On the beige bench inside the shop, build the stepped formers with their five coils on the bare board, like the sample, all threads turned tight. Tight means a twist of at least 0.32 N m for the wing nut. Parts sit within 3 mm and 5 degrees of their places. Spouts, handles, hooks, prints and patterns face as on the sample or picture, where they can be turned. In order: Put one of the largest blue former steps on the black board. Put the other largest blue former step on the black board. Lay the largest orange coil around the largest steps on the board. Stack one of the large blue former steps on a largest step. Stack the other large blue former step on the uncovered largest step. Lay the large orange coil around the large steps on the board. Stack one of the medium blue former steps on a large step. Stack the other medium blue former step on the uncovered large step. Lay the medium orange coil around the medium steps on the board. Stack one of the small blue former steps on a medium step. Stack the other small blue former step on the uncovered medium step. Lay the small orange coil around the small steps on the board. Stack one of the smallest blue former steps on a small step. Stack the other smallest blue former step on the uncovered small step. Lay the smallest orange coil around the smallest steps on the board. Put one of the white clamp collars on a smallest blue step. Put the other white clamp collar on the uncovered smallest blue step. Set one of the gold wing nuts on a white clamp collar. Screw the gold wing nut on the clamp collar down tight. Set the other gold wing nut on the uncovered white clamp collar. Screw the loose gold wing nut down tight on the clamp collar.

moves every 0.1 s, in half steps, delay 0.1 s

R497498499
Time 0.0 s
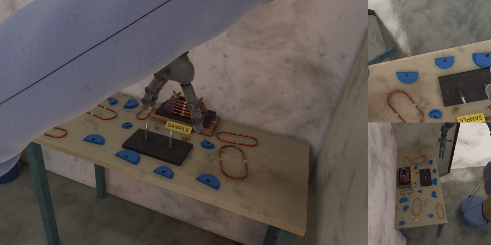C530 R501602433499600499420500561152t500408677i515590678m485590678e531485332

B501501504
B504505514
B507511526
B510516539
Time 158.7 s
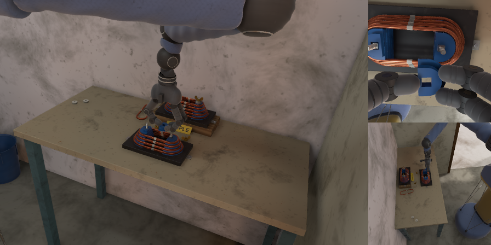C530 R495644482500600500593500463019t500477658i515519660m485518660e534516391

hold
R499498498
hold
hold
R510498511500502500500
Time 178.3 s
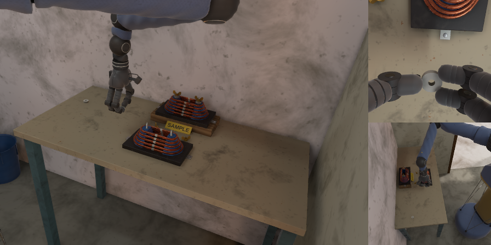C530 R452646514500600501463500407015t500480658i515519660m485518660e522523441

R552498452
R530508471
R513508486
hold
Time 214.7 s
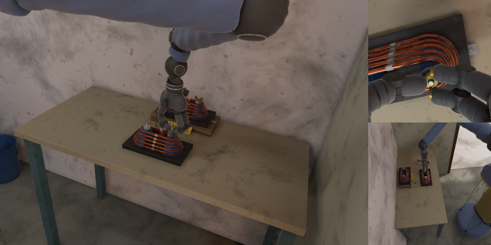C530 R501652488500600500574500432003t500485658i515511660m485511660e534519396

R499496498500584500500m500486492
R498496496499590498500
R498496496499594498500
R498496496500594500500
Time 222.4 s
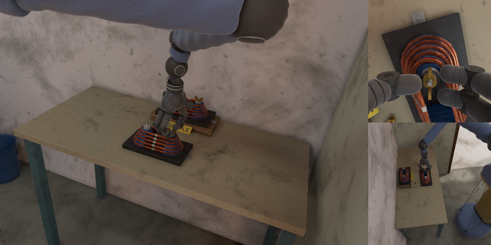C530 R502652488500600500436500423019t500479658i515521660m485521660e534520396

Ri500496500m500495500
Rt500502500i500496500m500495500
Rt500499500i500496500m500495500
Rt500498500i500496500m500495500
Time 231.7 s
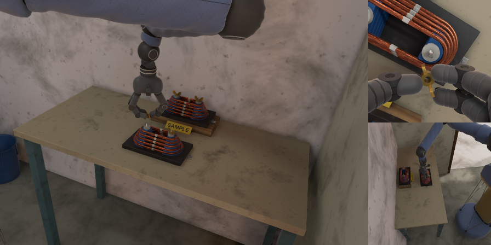C530 R477646505500600500400500492010t500481659i515511661m485515659e530525418

hold
R498500483497500504500
R497504468495500507500
R498508470494500506500
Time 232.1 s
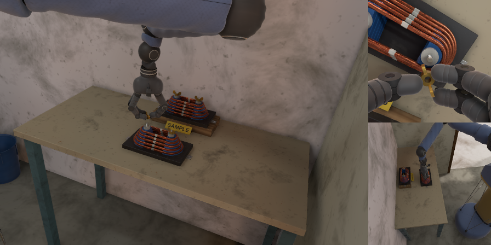C530 R476647502498600499400498492010t500481659i515511661m485515659e530525417

R499510480
R498512492
R496510497
R496510497
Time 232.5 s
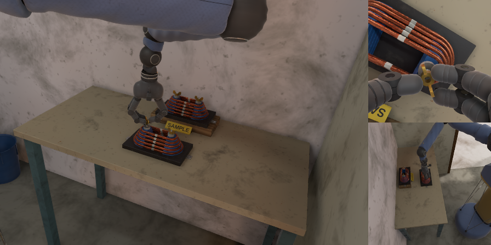C530 R476650499497600497400496492010t500481659i515511661m485515659e530525415

R499512498
R499508498
hold
R497496499t500505497i500494496m500499500
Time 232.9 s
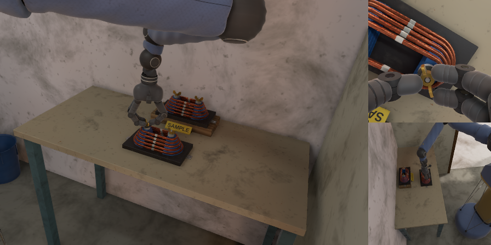C530 R476652499497600496400496492010t500480659i515511661m485515659e530526416

Rm500500501
Rt500504498
hold
Rt500502499i500497498
Rt500501500i500499500
Rt500499500i500502500m500501500
Rt500497500i500503500m500503500
Rt500496500i500504500m500505500
Rt500493500i500511500m500507500
Rt500496500
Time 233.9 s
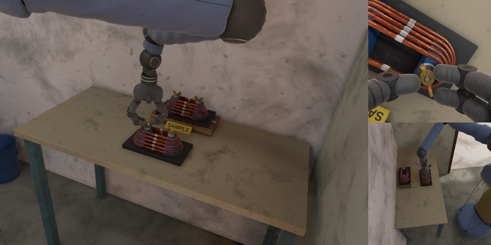C530 R476652499497600497400496492016t500477659i515514661m485518660e530526416

Rt500499500
Rm500502500
Rt500502500
hold
hold
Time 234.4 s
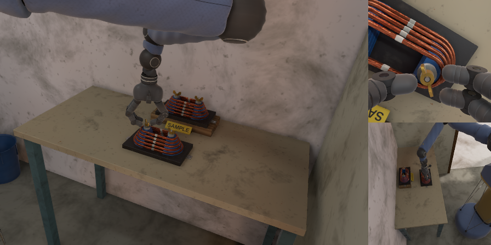C530 R476652499497600497400496492027t500474659i515523661m485523660e530526416

R498494496502494499500i500500499
R498490496506484494500
R499490494508474494500
R501494493504468495500
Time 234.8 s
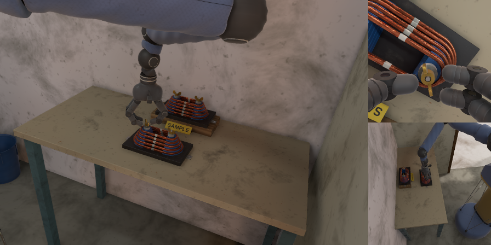C530 R476651499499600499401499484026t500475659i515523660m485524660e530526415

R501496493499466498500
R501496493500470500500
R500496496500480500500
R498496496500490500500
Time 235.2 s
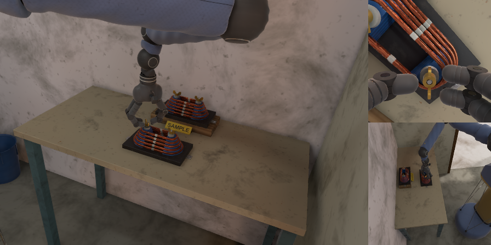C530 R477651498500600500407500463026t500475659i515523660m485524660e531525413

hold
hold
Rt500504500i500496500m500496500
Rt500505500i500495500m500495500
Ri500495500m500495500
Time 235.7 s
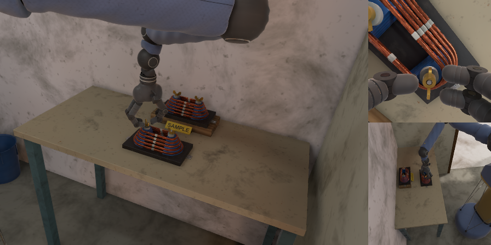C530 R477651497500600500409500459024t500476659i515523660m485523660e531525413

Rt500504500i500495500m500495500
Ri500495500m500495500
Rt500503500i500495500m500495500
Rt500504499i500495500m500495500
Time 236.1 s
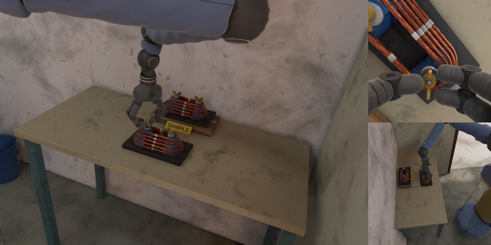C530 R477651497500600500409500459012t500481659i515516660m485516660e531525413

Rt500499499i500495500m500495500
Ri500495500m500495500
Ri500495500m500495500
Rt500504498i500498498m500498498
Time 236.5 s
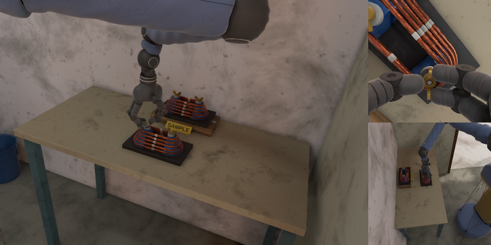C530 R477651497500600500409500459007t500482658i515511660m485511661e531525413

Rt500511495i500494495m500493495
Rt500517491i500489492m500489492
Rt500517490i500488492m500487492
R496498497500506500500t500517490i500486492m500486491
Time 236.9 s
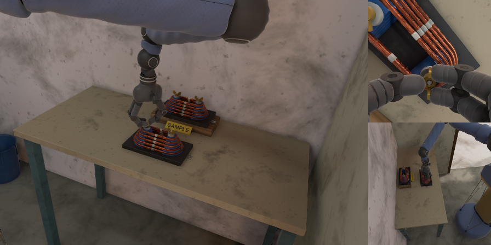C530 R477651497500600500409500459004t500483658i515510659m485510660e531525413

R496498497500530500500e499498503
R496498497500556500500
R496498497501576502500t500517490
R498498496499586503500
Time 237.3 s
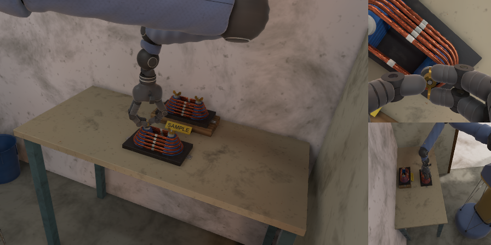C530 R477651497501600500402501481003t500484658i515510660m485510660e531525413

R498498496499590503500
R498498496501592502500e501496497
R498498496501592502500
R498498496501588502500
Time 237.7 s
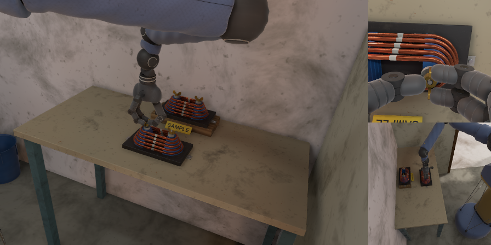C530 R477651497501600500411501547003t500484658i515510660m485510660e531525413

R498498496501572502500
R498498496501554502500
R498498496501530502500
R498498496501510502500
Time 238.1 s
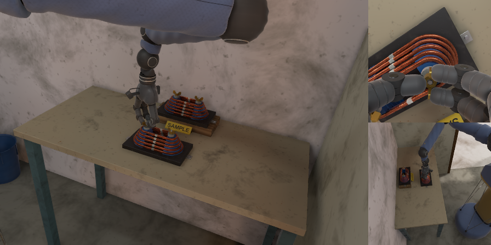C530 R477651497501600499449501586003t500484658i515510660m485510660e531526413

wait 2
Rt500509495i500493496m500492496
R496496497t500500499i500499500m500499500
R496490500t500498500i500501500m500501500
R492484506t500497500i500503500m500503500
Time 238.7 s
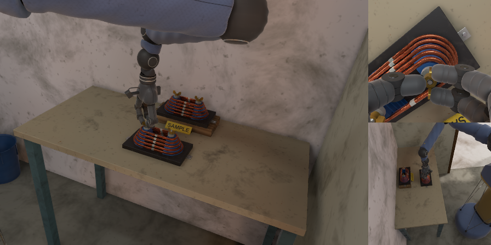C530 R477651497500600499454501589004t500484658i515510660m485511660e531526413

R488480511t500496500i500504500m500504500
R485478515t500493500i500510500m500509500
R481482515t500486500i500517500m500516500
R478488514t500483504i500523504m500522504
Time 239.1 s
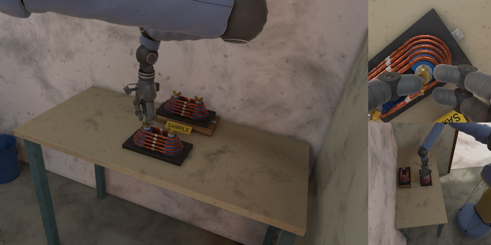C530 R475648500500600500453500588014t500479658i515515660m485515661e530526415

R474494511t500482513i500526517m500526517
R471496509t500483517m500519516
R466498513
R464498521502498499500i500503503m500504503e489506535
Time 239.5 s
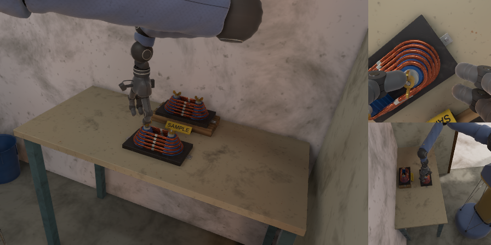C530 R470647503500600500453500588065t500456671i515545675m485544675e529527420

R470498529502486499500t500500501e488502538
R479496534500474500500t500503499i500501501
R496496531500470500500t500504498
R512496523500470500500
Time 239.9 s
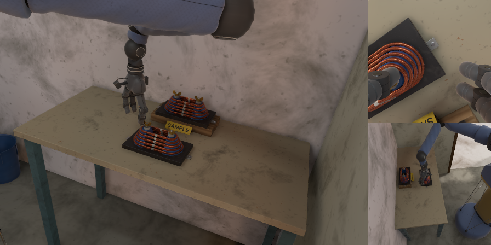C530 R464647509500600500444500583075t500450676i515548678m485548678e526528428

R527498508500468500500
R530498493502468499500
R529498473502468499500t500498500
R521498459500468500500t500497501
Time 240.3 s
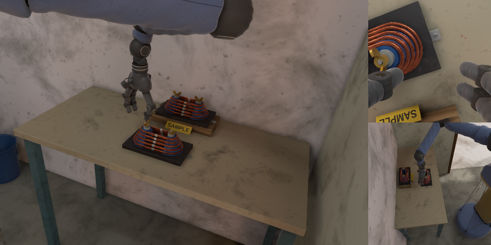C530 R469647512500600500426500568071t500455675i515548678m485548678e527528427

R510498450500468500500t500496501
R495498444500470500500t500495501
R478498446499470498500t500496501
R462496454500468500500t500496501
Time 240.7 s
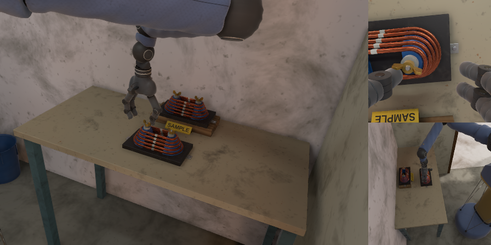C530 R472647502500600500412500548073t500452676i515548678m485548678e529526418

R453496471500468500500
R451498485500470500500
R455498501500470500500t500502500
R465498514500470500500t500503500e490504532
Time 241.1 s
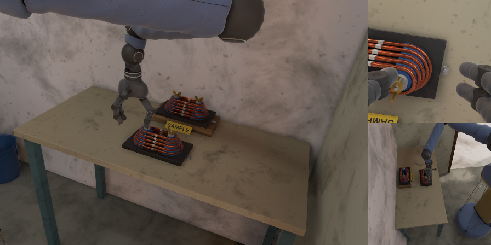C530 R463647495500600500403500525079t500447677i515548678m485548678e529527418

R481498524500470500500t500504500e491500530
R497496529500468500500t500504500
R514496522500468500500t500504500
R529496512500468500500
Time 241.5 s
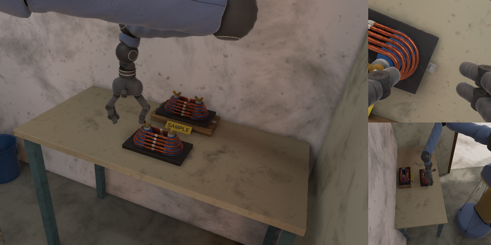C530 R459647500500600500400500501075t500450677i515548678m485548678e527527425

R541498496500468500500
R545498483500470500500t500498500
R539498466500470500500t500497500
R529498453501470497500t500496500
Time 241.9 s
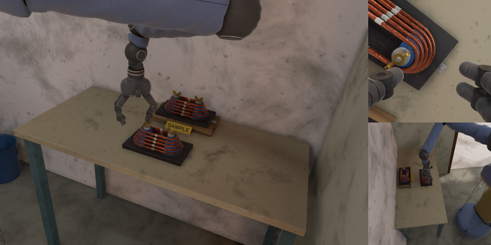C530 R467647500500600500403500477071t500454677i515548678m485548678e529526420

R514498445501468497500t500496500
R499496442500468500500t500497500
R483496450500470500500
R470498461500470500500
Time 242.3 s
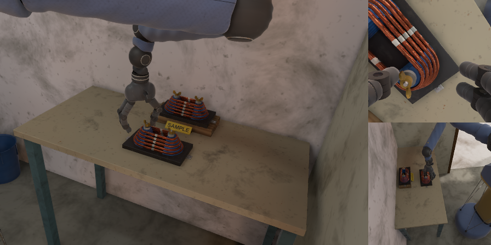C530 R471647489500600500411500454077t500449677i515548678m485548678e532523409

R465498478500470500500t500502500
R465498494500470500500t500503500
R470498511498470501500t500504500
R481498524498468501500e494502531
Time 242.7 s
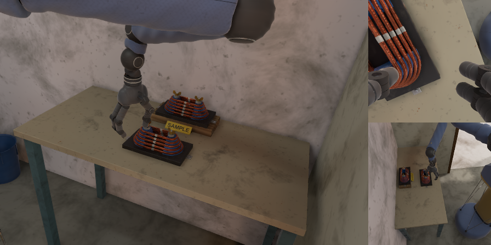C530 R466647484500600501422501437078t500447677i515548678m485548678e532524409

R498496530500468500500t500502500
R517496532501468497500
R533498523500468500500
R546498514500470500500t500498500
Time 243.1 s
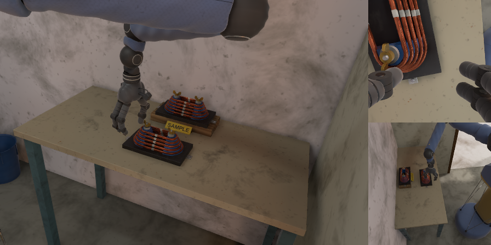C530 R464647489500600500440500420072t500453677i515548678m485548678e530524414

R553496497502470499500t500497500
R551496482502470499500
R544498468500470500500t500497500
R534498457499470498500t500498500
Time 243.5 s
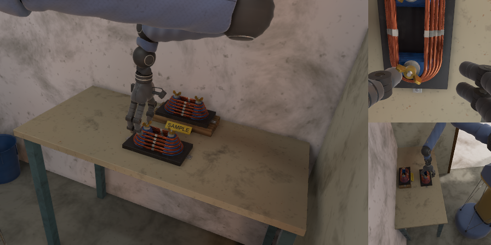C530 R475647491500600500464500407074t500451676i515548678m485548678e532522408

R516498453501468497500
R501496454500468500500
R483496464500470500500t500502500
R474498477500470500500t500503500
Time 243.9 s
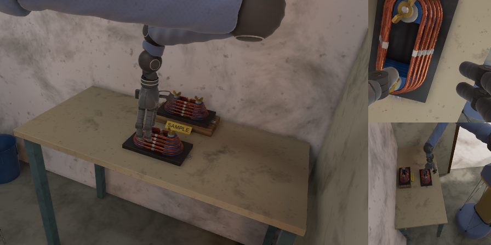C530 R480647483500600500484500401078t500447677i515548678m485548678e534520398

R469498496500468500500t500504500
R472498510500468500500
R494498506500468500500
R515496494500472500500
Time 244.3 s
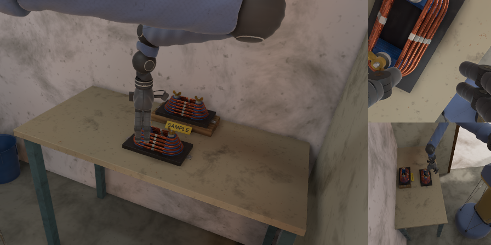C530 R476647480500600500508500400074t500451676i515548678m485548678e533521400

R516496492500484500500
R504496495500494500500t500499500
hold
Rt500499500
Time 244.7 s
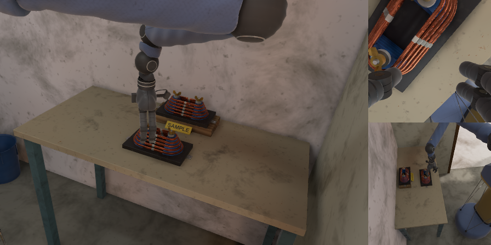C530 R478647479500600500525500403074t500452677i515548678m485548678e534520398

hold
hold
R499486498t500495500i500505500m500505500
R498476501
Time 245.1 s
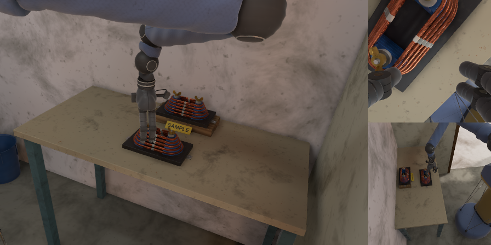C530 R477647479500600500525500403074t500451676i515548678m485548678e534520398

R497472515i500504500
R495476534499494498500
R494486557499468498500e496504548
R496494570500444500500
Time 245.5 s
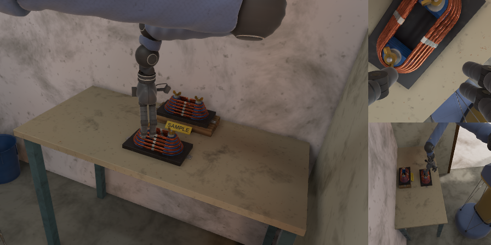C530 R477643483500600500527500404083t500446676i515552678m485552678e533520400

R495496564500458500500
R496496543500484500500
R497494520
hold
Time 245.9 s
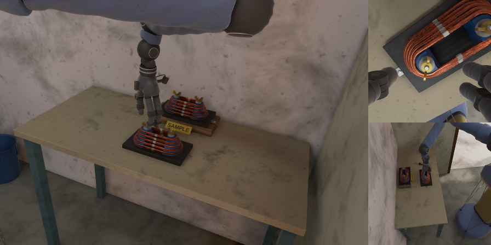C530 R477642497499600499552500415084t500446676i515552678m485553678e531522411

hold
hold
R497498499
hold
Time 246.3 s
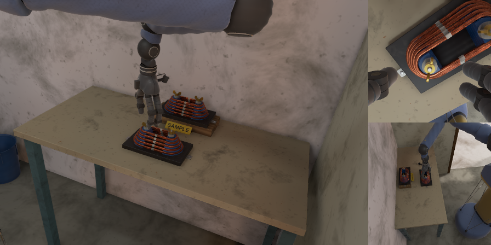C530 R477642497499600500552500415084t500446676i515552678m485553678e531522412

R497498499
R497498499
hold
hold
R497496499502504499500t500509495i500492496m500491496
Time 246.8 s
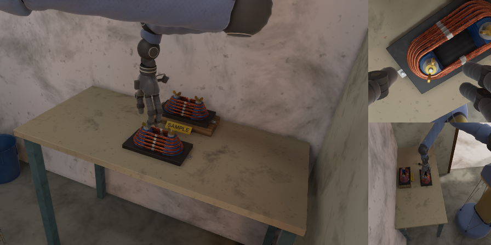C530 R477642498500600500552500415084t500446676i515552678m485553678e531522412

R499496498501510497500t500512490i500488491m500488491
R498498496500514500500t500512488i500488488m500487488
R496500497500514500500t500513487i500487486m500487486
R499502498500512500500t500510491i500489490m500489490
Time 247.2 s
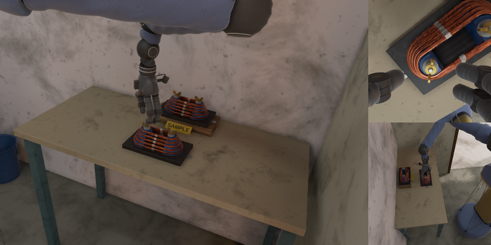C530 R477642498500600500547500412059t500458667i515540670m485540669e531522412

R497506499500510500500i500490495m500490495
R497508499500506500500i500491499
R497508499t500502500i500495500m500495500
R499510498t500503500i500495500m500495500
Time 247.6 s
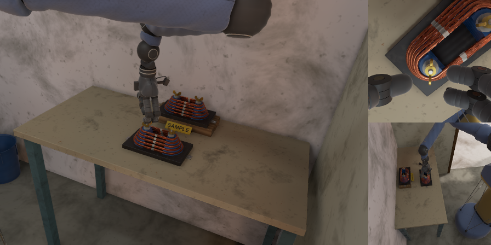C530 R477644498500600500540500408038t500468658i515529660m485528660e531523413

R498516496t500506501
R496522497t500503499i500499499m500500499
R497526499t500507498i500496498m500497498
R499520498t500499500i500499500m500499500
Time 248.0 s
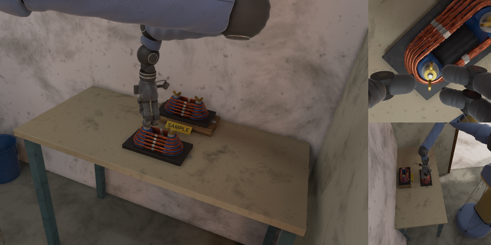C530 R477648498500600500540500408027t500473659i515523660m485523660e531524413

R499512498t500503499i500496499m500496499
Rt500500501i500501501m500501501
R496498497t500503500i500499500m500499500
Rt500500501i500502501m500502501
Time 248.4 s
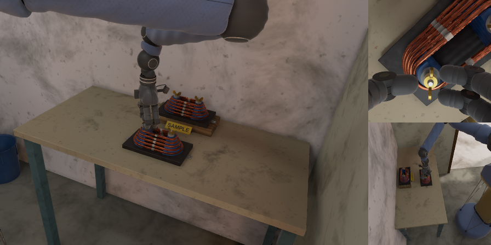C530 R477652498500600500540500408022t500476658i515520659m485521659e530525414

Rm500501501
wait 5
Rt500505500i500495500m500495500
hold
Rt500505500i500495500m500495500
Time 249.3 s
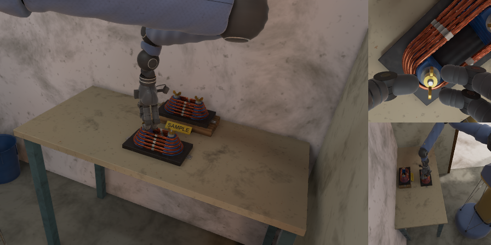C530 R477652498500600500540500408022t500477658i515521660m485522660e530525414

Rt500503500i500495500m500495500
Rt500503500i500495500m500495500
Rt500503500i500495500m500495500
Rt500504500i500495500m500495500
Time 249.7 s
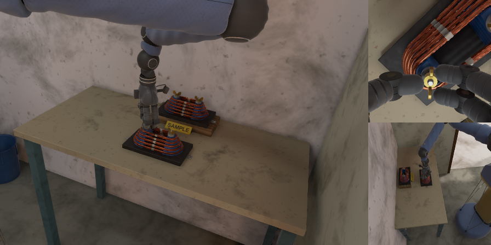C530 R477652498500600500540500408010t500482659i515515660m485515660e530525414

Rt500499500i500495500m500495500
R496496497t500502499i500498499m500498499
Rt500509494i500493495m500493495
Rt500515490i500489492m500489492
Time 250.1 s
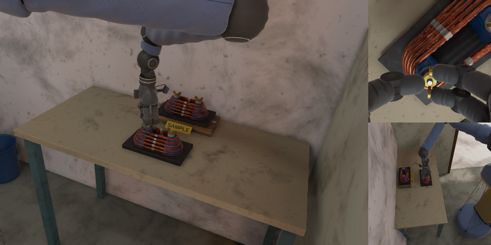C530 R477652498500600500540500408005t500483659i515511661m485511661e531525414

Rt500516490i500487492m500487492
R499496498500518500500t500517490i500486492m500486492
R499496498500550500500
R498496496500576500500e499498503
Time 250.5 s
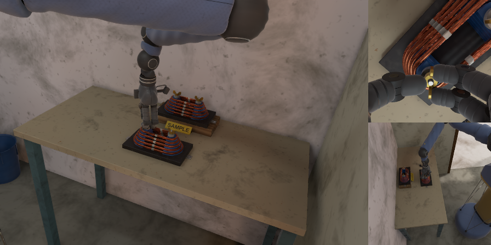C530 R477652498500600500530500405003t500485658i515511660m485511660e531525414

R498496496500588500500
R498496496498592501500
R498496496498592501500
R498496496500594500500
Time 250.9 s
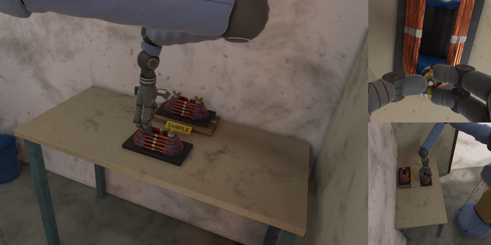C530 R477652498500600501464500407003t500485658i515511660m485511660e531525413

R498496496500594500500
R497496495498594501500e499500503
R497496495498594501500
R497496495499594503500
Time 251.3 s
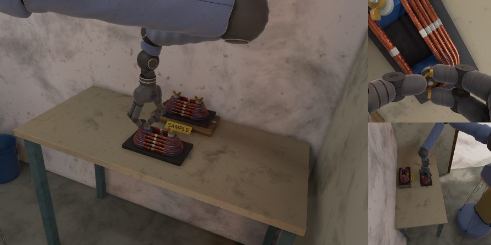C530 R477652498501600501416501445003t500485658i515511660m485510660e531526413

R497496495499594503500
R497496495501594502500
R495496496501592502500e501498497
R494496494499594503500
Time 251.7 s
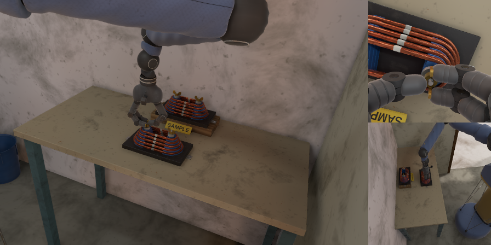C530 R478652498501600501403501523003t500485658i515511660m485511660e531526413

R495496496499588503500
R495496496501572502500
R495496496501552502500
R494496497500526500500
